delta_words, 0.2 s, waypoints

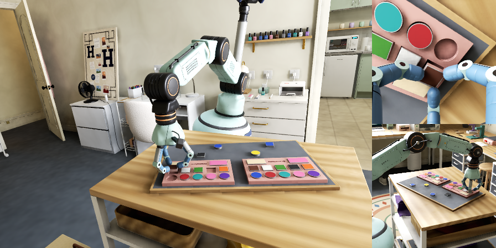R -73 350 612, 0 100 0, -100 0 8, 29, tips 0 -23 132, 20 11 132, -19 10 132. Base. Camera 384, -3 33 94, 100 9 0

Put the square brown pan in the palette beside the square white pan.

R down 2 tipaway 0 close 15t500504498i494496497m506497497 B500500500
